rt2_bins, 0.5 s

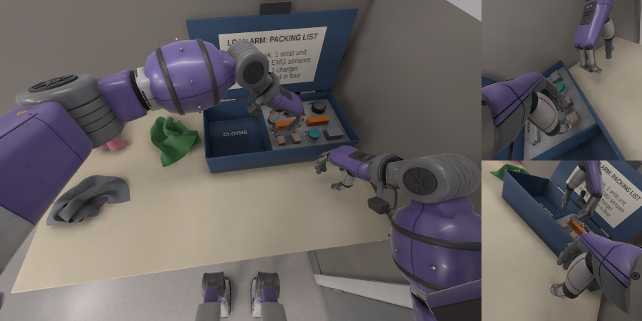R 359 -235 843, 1 0 -100, 90 43 1, 38, tips 15 20 125, 24 74 125, 6 73 126, -10 40 66. L 488 -118 884, 1 -1 -100, -15 99 -1, 27, tips 15 -26 124, 24 -68 126, 6 -69 126, -10 -41 64. Base. Head 0 60. Camera 156 0 1287, 50 0 -87, 0 -100 0

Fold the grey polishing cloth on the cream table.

0 128 128 128 128 128 128 154 128 128 128 128 128 128 128 128 128 128 128 128 127 133 134 128 129 128 184 128 128 128 128 128 128 128 128 128 128 128 128 128 128 128 128 128
